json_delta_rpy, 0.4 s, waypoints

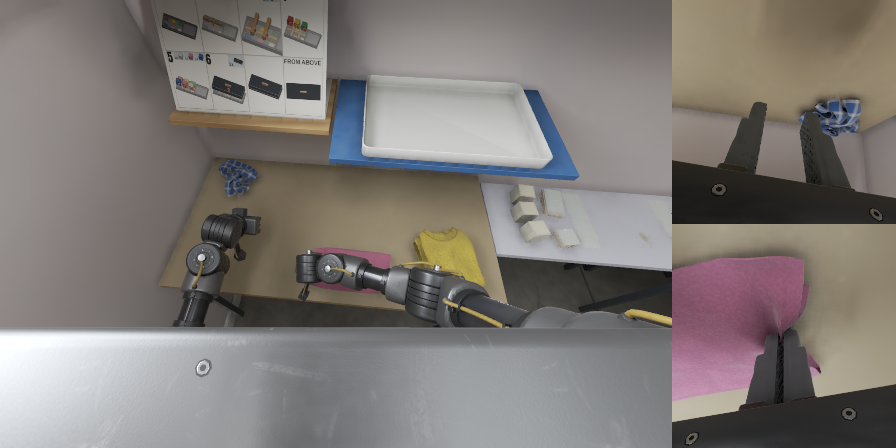R 431 60 784, 38 -5 -93, 11 99 0, 3. L 543 277 910, 63 0 -77, 8 99 7, 30. Base. Head 0 60. Camera 117 0 1619, 50 0 -87, 0 -100 0

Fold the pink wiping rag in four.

{"right": {"position": {"x": -1.5, "y": -9.5, "z": 18.1}, "rotation": {"roll": 4.0, "pitch": -0.5, "yaw": 0.7}, "grip": 0.00}, "left": {"position": {"x": 0.0, "y": -0.3, "z": 0.2}}, "base": {"forward": 0.3, "left": 0.0, "turn_left": 0.0}, "head": {"pan": 0.0, "tilt": -0.2}}
